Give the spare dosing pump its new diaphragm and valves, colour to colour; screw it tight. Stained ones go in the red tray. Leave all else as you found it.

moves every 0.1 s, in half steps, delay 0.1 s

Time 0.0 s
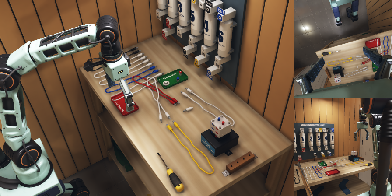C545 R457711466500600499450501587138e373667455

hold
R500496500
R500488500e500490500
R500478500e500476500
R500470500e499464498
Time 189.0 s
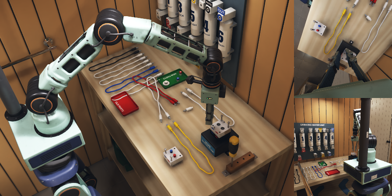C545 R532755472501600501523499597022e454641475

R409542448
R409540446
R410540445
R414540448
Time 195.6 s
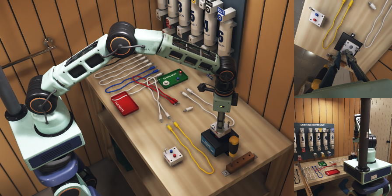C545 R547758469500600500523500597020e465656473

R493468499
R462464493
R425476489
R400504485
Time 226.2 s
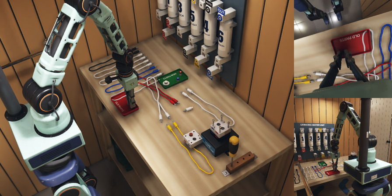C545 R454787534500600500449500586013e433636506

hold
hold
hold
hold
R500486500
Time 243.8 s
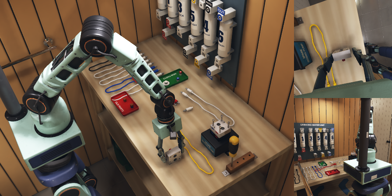C545 R499785458510598483414500448073e451639455

R498500505457500477500e501512642
R500500504454500474500e504530634
R502500504454500474500
R503500503456500475500
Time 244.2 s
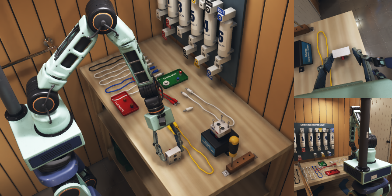C545 R498785460529583452415500448073e451643491

R503502503464500479500
hold
R500500500494500496500
hold
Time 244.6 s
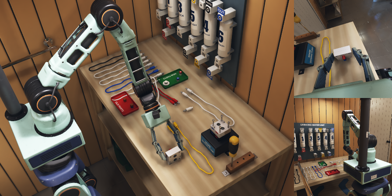C545 R498785460537571440415500448073e451649502

hold
R499508503
R497512503
R500510504
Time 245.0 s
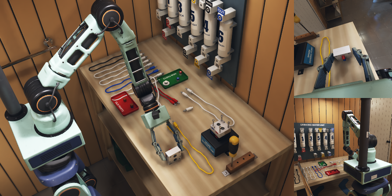C545 R498786461537570439415500448073e452651503

hold
R500500500
hold
R497500499500500500460
R500500500500500500460
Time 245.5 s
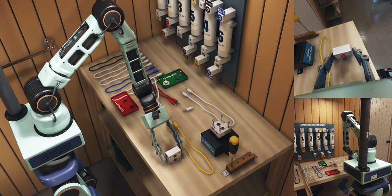C545 R498786461537570439415500448073e452651503

R500500500500500500460
R500500500500500500460
R500500500500500500490
R500500500500500500490
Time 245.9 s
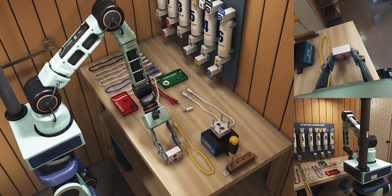C545 R498786461537570439415500448057e452651503

R500500500500500500490
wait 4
R502482495516500511500
R502468490533500520500
R503472488544502525500
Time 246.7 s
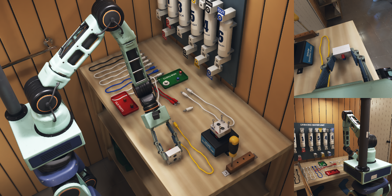C545 R498785461535574442415499448057e451648500

R501488493544502525500
R505496498542500525500
R507498495544498525500e499488363
R506498493545500524500e498504361
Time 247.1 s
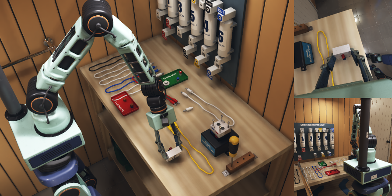C545 R499782459518593468414499449057e449637473

R504498494546500526500e499522354
R504500494552500529500e502546346
R507502495558500531500
R507502495560500532500
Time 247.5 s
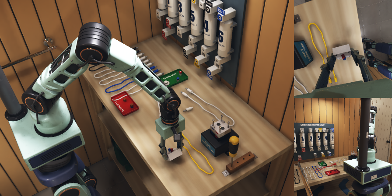C545 R500782457494600507414498448057e450646435

R507502495560500532500
R506504493559500531500
R504514494553502527500
R503532497543502523500
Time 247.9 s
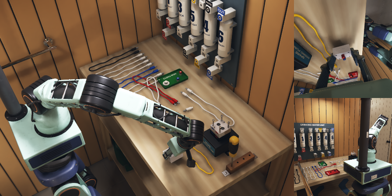C545 R501783456471583547415500448057e454671413

R501540497527500517500
R500530500511500506500
R499516503
hold
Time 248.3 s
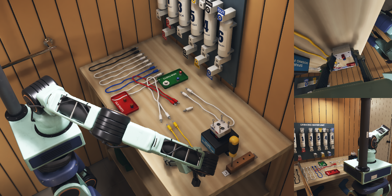C545 R501789456463570561414500448057e457685410

R500504500498500501514
hold
hold
hold
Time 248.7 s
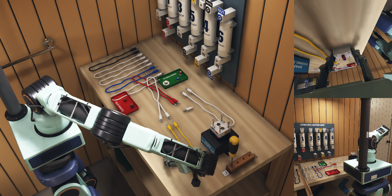C545 R501790456463571560414500448068e457685411

hold
hold
R500462500
R503424503499502498500
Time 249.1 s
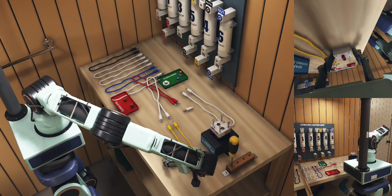C545 R501787456463571560414500448071e456683410

R521406513489516494500
R544408526476534491460
R569420537465550489460
R583434544456560489460
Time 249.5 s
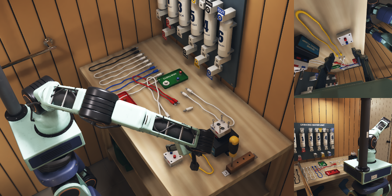C545 R510767461482582554405499470060e450660417

R587444545451562493461
R587446545452564499500
R587448545451564504500
R585450544453564508500
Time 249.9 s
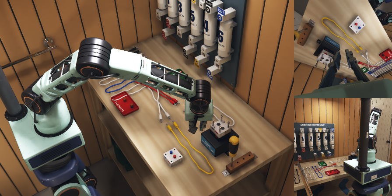C545 R529755471503597523402499518021e452643445

R572466538461554511500
R554488529472540510500
R530500513484524507500
hold
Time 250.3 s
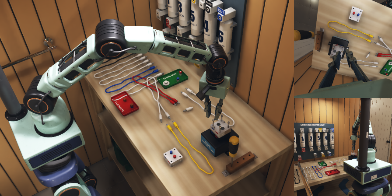C545 R541751478500600500412500548021e460648464

hold
hold
R500516500
R500532500
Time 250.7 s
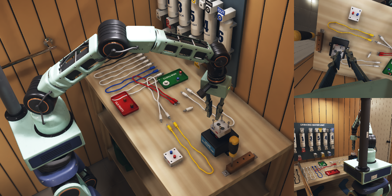C545 R541752478500600500412500548021e460649464

R499538498
R500534500
R500520500
hold
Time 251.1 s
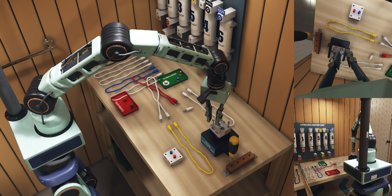C545 R541759478500600500412500548021e462651464

hold
R500500500500500500479
hold
hold
hold
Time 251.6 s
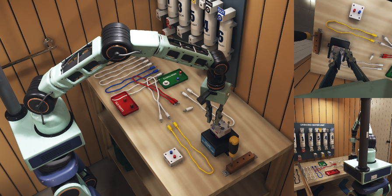C545 R541759478500600500412500548008e462651464

hold
hold
R500498500500498500500
R500496500500494500500
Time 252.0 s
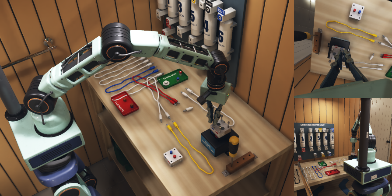C545 R541759478500600500412500548007e462651464

R500494500500490500500
R500490500500486500500
R500488500500486500500
hold
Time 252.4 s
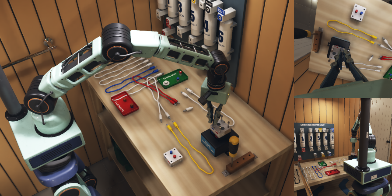C545 R541759477500600500409500542007e462651463

R499498498500498500500
hold
hold
R498474501
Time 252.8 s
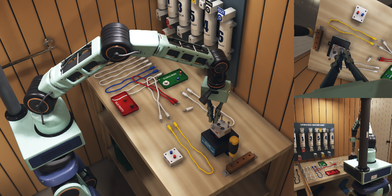C545 R541757477500600500408500539007e462651463

R493450499
R467452489500502500500
R433476477500504500500
R412508469500506500500
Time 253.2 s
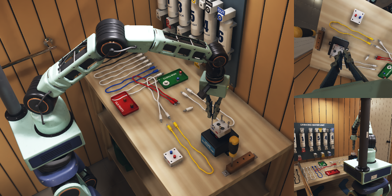C545 R536749476501600500408501540007e454642461

R402536467501506502500
R402552467501506502500
R401554465499506503500
R402550467499506503500
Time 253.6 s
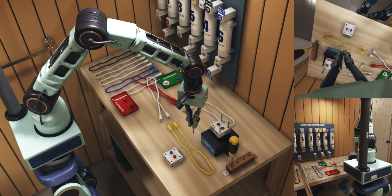C545 R516757468501600500410501544007e444633458

R405550468501506502500
R418542473501506502500
R437534480
R467518489498502501500
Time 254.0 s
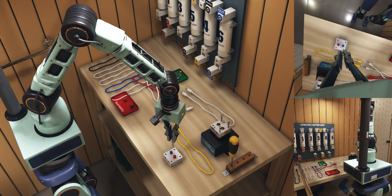C545 R496767461500600501412500548007e439629456

R489506496
hold
hold
R497506499
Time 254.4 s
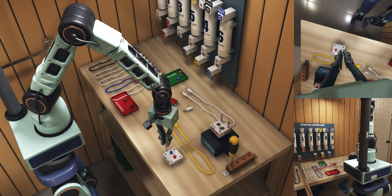C545 R494768460500600500412500548007e439629456

R494512496
R495514498
R497514499
R500516500
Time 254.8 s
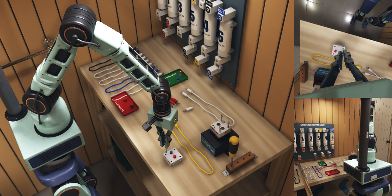C545 R493771460500600500412500548007e440630456

R500516500
hold
R500502500
hold
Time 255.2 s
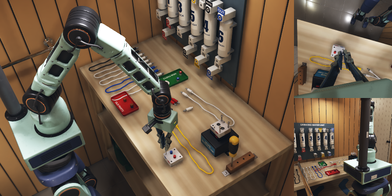C545 R493773460500600500412500548007e441631456

hold
R500516500
R500528500
R500526500
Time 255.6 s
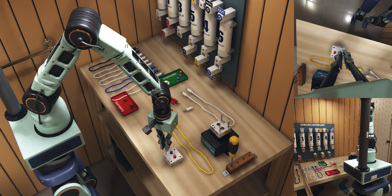C545 R493776460500600500412500548007e444633456

R500516500
hold
R500502500500500500512
hold
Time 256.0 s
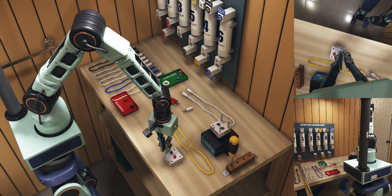C545 R493778460500600500412500548007e445634456

R500500500
hold
hold
hold
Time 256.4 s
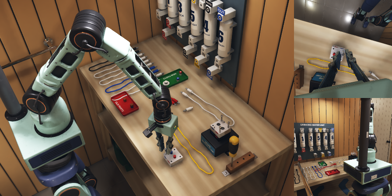C545 R493779460500600500412500548019e445634456

R500484500
R507464501
R537446505
R570438511500500500503
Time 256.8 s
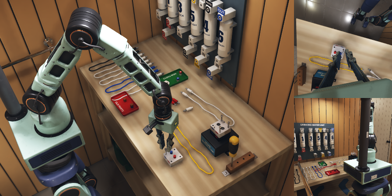C545 R494773460500600500412500548019e443632456

R598440514
R610446517
R612452516
R615452517
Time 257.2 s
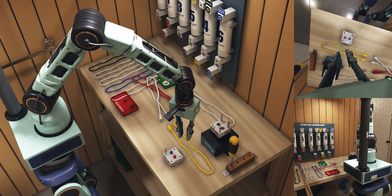C545 R519759464500600500412500548022e448636457

R615454517
R611458514
R595474513
R572492510
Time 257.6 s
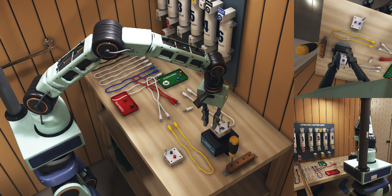C545 R542751468499600500412499548022e460649460

R540500506
R513502501
hold
hold
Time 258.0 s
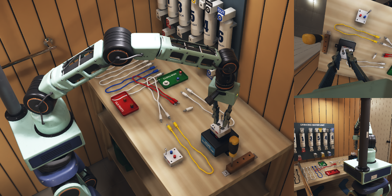C545 R547751469500600500412500548022e463653461

hold
hold
R500514500
R500528500
R500536500
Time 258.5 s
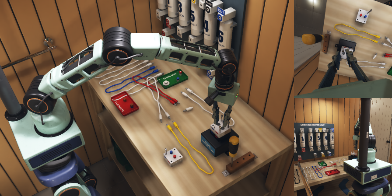C545 R547753469500600500412500548022e464654461

R502532499
R500520500
hold
hold
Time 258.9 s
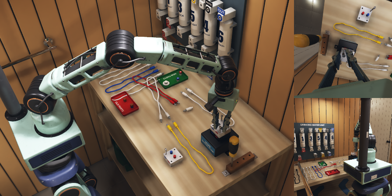C545 R547758469500600500412500548022e465656461

R500500500500500500477
hold
hold
hold
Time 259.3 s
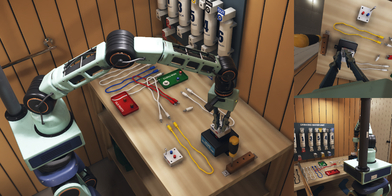C545 R547759469500600500412500548009e465656461

hold
hold
R499498498500498500500
R499496498500494500500
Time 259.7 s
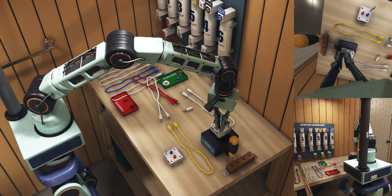C545 R547759469500600500412500548007e465656461

R499494498500488500500
R500490500500486500500
R500488500500488500500
R500488500502492499500
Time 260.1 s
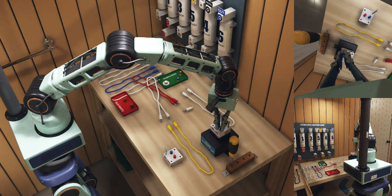C545 R547757469500600500408500540007e465655460

hold
hold
R500502500
R500496500
